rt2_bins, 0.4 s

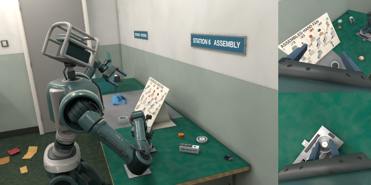R 372 -30 38, 24 30 -92, 78 -63 0, 30. L 350 421 315, 71 -40 -58, -68 -61 -41, 110. Base. Camera 39 -1219 694, 25 93 -28, 96 -28 -7

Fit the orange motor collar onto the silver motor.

0 130 129 142 128 128 128 186 128 128 128 128 128 128 0 128 128 128
